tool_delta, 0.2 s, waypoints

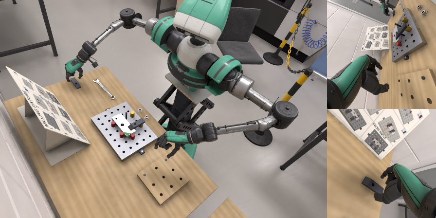R -405 927 984, -13 98 11, -78 -3 -62, 32, tips 15 14 124, 15 79 125, 6 44 74, -10 40 66, -21 39 59. L 116 820 476, -42 82 -39, 86 22 -46, 32, tips 15 -14 124, 15 -79 125, 6 -44 74, -10 -40 66, -21 -39 60. Base. Camera 970, 11 75 65, 99 -14 0

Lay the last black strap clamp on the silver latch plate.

R501500506500500501495t500505500i499495500m500500499r500500499l501500500 L500500500500500500499t500499500i500500500m500500500r500500500l500500500 B500500500
